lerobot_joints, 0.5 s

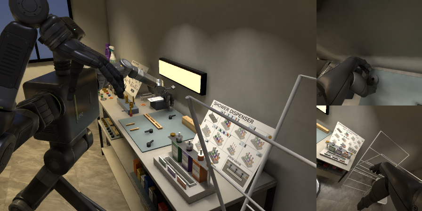R joints 110 67 -41 102 -75 116 -162, 320 -341 549, 0 0 -100, 89 45 0, 96, tips 15 -12 123, 21 106 124, 4 106 125, -13 107 122, -28 104 102. L joints 68 87 -107 55 77 -27 71, 302 821 51, 14 -3 -99, -21 -98 0, 42, tips 16 -19 124, 23 -75 126, 6 -75 125, -10 -40 66, -21 -39 60. Torso joints 301. Base. Camera 596 -845 736, -21 90 -37, 98 22 -2
{"right_j1.pos": 109.7, "right_j2.pos": 67.0, "right_j3.pos": -40.6, "right_j4.pos": 102.1, "right_j5.pos": -74.7, "right_j6.pos": 115.5, "right_j7.pos": -161.9, "right_grip.pos": 100, "right_thumb_x.pos": 15.0, "right_thumb_y.pos": -12.1, "right_thumb_z.pos": 123.1, "right_index_x.pos": 21.1, "right_index_y.pos": 105.7, "right_index_z.pos": 124.2, "right_middle_x.pos": 4.0, "right_middle_y.pos": 106.3, "right_middle_z.pos": 125.3, "right_ring_x.pos": -12.5, "right_ring_y.pos": 106.7, "right_ring_z.pos": 121.6, "right_little_x.pos": -28.1, "right_little_y.pos": 104.4, "right_little_z.pos": 102.2, "left_j1.pos": 68.1, "left_j2.pos": 87.0, "left_j3.pos": -106.9, "left_j4.pos": 55.0, "left_j5.pos": 77.2, "left_j6.pos": -27.4, "left_j7.pos": 70.8, "left_grip.pos": 43, "left_thumb_x.pos": 15.5, "left_thumb_y.pos": -18.6, "left_thumb_z.pos": 124.3, "left_index_x.pos": 23.4, "left_index_y.pos": -75.3, "left_index_z.pos": 125.6, "left_middle_x.pos": 6.0, "left_middle_y.pos": -75.4, "left_middle_z.pos": 125.5, "left_ring_x.pos": -9.7, "left_ring_y.pos": -40.3, "left_ring_z.pos": 66.2, "left_little_x.pos": -21.3, "left_little_y.pos": -38.7, "left_little_z.pos": 60.0, "t1.pos": 300.8, "forward.pos": 0.0, "left.pos": 0.0, "turn_left.pos": 0.0}

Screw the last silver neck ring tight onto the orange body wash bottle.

{"right_j1.pos": 109.7, "right_j2.pos": 67.0, "right_j3.pos": -40.6, "right_j4.pos": 102.1, "right_j5.pos": -74.7, "right_j6.pos": 115.5, "right_j7.pos": -161.9, "right_grip.pos": 100, "right_thumb_x.pos": 14.9, "right_thumb_y.pos": -12.0, "right_thumb_z.pos": 123.1, "right_index_x.pos": 21.1, "right_index_y.pos": 105.6, "right_index_z.pos": 124.2, "right_middle_x.pos": 3.9, "right_middle_y.pos": 106.3, "right_middle_z.pos": 125.3, "right_ring_x.pos": -12.6, "right_ring_y.pos": 106.7, "right_ring_z.pos": 121.6, "right_little_x.pos": -28.2, "right_little_y.pos": 104.3, "right_little_z.pos": 102.2, "left_j1.pos": 64.1, "left_j2.pos": 83.6, "left_j3.pos": -108.8, "left_j4.pos": 51.4, "left_j5.pos": 79.2, "left_j6.pos": -23.2, "left_j7.pos": 72.8, "left_grip.pos": 44, "left_thumb_x.pos": 16.0, "left_thumb_y.pos": -17.9, "left_thumb_z.pos": 124.3, "left_index_x.pos": 23.3, "left_index_y.pos": -75.1, "left_index_z.pos": 125.5, "left_middle_x.pos": 6.0, "left_middle_y.pos": -75.3, "left_middle_z.pos": 125.5, "left_ring_x.pos": -9.9, "left_ring_y.pos": -40.4, "left_ring_z.pos": 66.1, "left_little_x.pos": -21.1, "left_little_y.pos": -38.7, "left_little_z.pos": 60.1, "t1.pos": 300.8, "forward.pos": 0.0, "left.pos": 0.0, "turn_left.pos": 0.0}
